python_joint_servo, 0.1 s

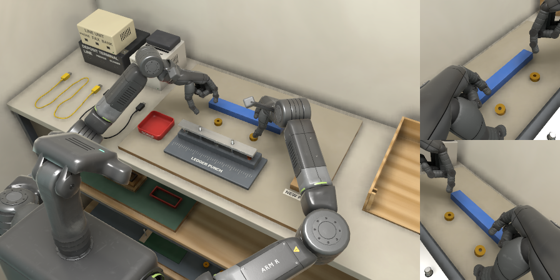R joints 101 33 -77 75 95 -58 20, 645 -74 974, -9 36 -93, 89 45 9, 35, tips 15 12 124, 15 81 125, 6 44 74, -10 40 66, -22 39 59. L joints 78 22 -33 77 63 -84 19, 644 98 973, -7 -36 -93, -92 38 -7, 36, tips 15 -12 124, 15 -82 125, 6 -43 74, -10 -40 66, -21 -39 59. Torso joints 186. Base. Camera -140 -474 1876, 55 40 -74, 53 -84 -6
right.servo_j([1.756, 0.572, -1.345, 1.301, 1.655, -1.005, 0.347])
right.gripper.move(0.035)
right.move_thumb(0.015, 0.012, 0.124)
right.move_index(0.015, 0.081, 0.125)
right.move_middle(0.006, 0.044, 0.074)
right.move_ring(-0.010, 0.040, 0.066)
right.move_little(-0.022, 0.039, 0.059)
left.servo_j([1.364, 0.383, -0.578, 1.350, 1.093, -1.459, 0.328])
left.gripper.move(0.036)
left.move_thumb(0.015, -0.012, 0.124)
left.move_index(0.015, -0.082, 0.125)
left.move_middle(0.006, -0.043, 0.074)
left.move_ring(-0.010, -0.040, 0.066)
left.move_little(-0.021, -0.039, 0.059)
torso.move(0.186)
base.move(0.000, 0.000, 0.000)

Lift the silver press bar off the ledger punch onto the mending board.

right.servo_j([1.702, 0.696, -1.314, 1.456, 1.635, -0.901, 0.642])
right.move_thumb(0.015, 0.013, 0.124)
right.move_little(-0.021, 0.039, 0.060)
left.servo_j([1.248, 0.440, -0.467, 1.495, 1.108, -1.427, 0.577])
left.move_middle(0.006, -0.044, 0.073)
left.move_ring(-0.010, -0.041, 0.065)
